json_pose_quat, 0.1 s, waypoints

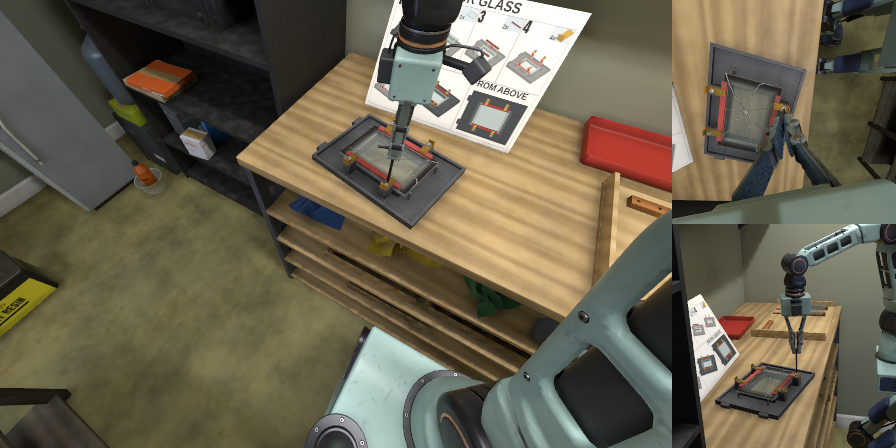R 378 272 1031, -1 0 -100, -96 -29 1, 4. Base. Head 30 58. Camera -21 170 1393, 46 27 -85, 51 -86 0
{"arm": {"position": [0.378, 0.272, 1.031], "rotation": [0.004, 0.803, -0.596, -0.002], "gripper": 0.004}, "base": [0.000, 0.000, 0.000], "head": [0.530, 1.014]}

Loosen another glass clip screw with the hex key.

{"arm": {"position": [0.378, 0.272, 1.030], "rotation": [0.003, 0.804, -0.595, 0.001], "gripper": 0.000}, "base": [0.000, 0.001, 0.000], "head": [0.536, 1.016]}
